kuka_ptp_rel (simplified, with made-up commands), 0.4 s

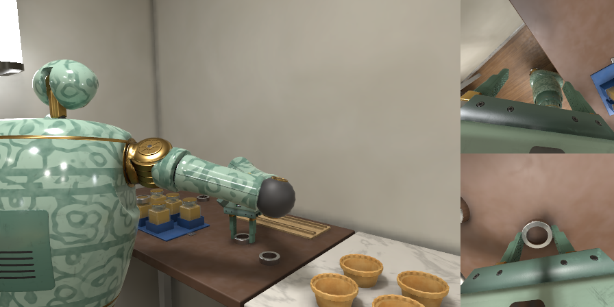R joints 134 113 -129 131 113 -114 -91, 288 -455 16, -1 0 -100, 49 87 0, 56. L joints 92 48 -65 107 144 -140 113, 481 236 154, 0 -1 -100, 0 -100 1, 110. Torso joints 270. Base. Camera -772 -491 435, 99 7 -14, 6 -100 -2

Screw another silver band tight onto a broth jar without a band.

R: PTP_REL {A1 -1.89, A2 -4.96, A3 10.69, A4 2.32, A5 13.23, A6 -7.88, A7 1.10}
R: GRIP(45.9)
L: PTP_REL {A1 0.09, A2 0.01, A3 -0.03, A4 -0.03, A5 0.07, A6 -0.04, A7 0.01}
